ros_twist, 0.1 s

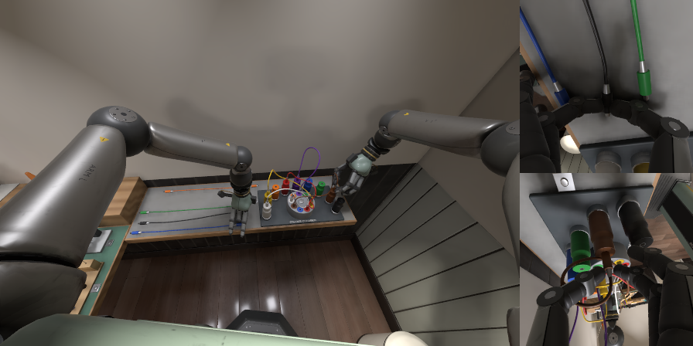R 612 -260 974, -25 52 -82, -96 -25 13, 9, tips 0 -10 141, 23 34 147, 0 16 146, -23 40 147. L 516 106 850, -7 2 -100, 98 -18 -7, 5, tips 0 13 128, 23 -87 140, 0 -10 130, -23 -84 143. Base. Camera 136 6 1513, 69 6 -72, 8 -100 0

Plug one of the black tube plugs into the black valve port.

right_twist: {linear: {x: 0.002, y: -0.003, z: -0.002}, angular: {x: 0.00, y: 0.00, z: 0.00}}
right_gripper: {position: 0.023}
right_thumb: {thumb_x: 0.000, thumb_y: -0.059, thumb_z: 0.013}
right_index: {index_x: 0.000, index_y: 0.000, index_z: 0.000}
right_middle: {middle_x: 0.000, middle_y: 0.028, middle_z: 0.006}
right_ring: {ring_x: 0.000, ring_y: 0.000, ring_z: 0.000}
left_twist: {linear: {x: 0.000, y: 0.000, z: 0.000}, angular: {x: 0.00, y: 0.00, z: 0.00}}
left_gripper: {position: 0.000}
left_thumb: {thumb_x: 0.000, thumb_y: 0.000, thumb_z: 0.000}
left_index: {index_x: 0.000, index_y: 0.000, index_z: 0.000}
left_middle: {middle_x: 0.000, middle_y: 0.000, middle_z: 0.000}
left_ring: {ring_x: 0.000, ring_y: 0.000, ring_z: 0.000}
cmd_vel: {linear: {x: 0.000, y: 0.000}, angular: {z: 0.00}}
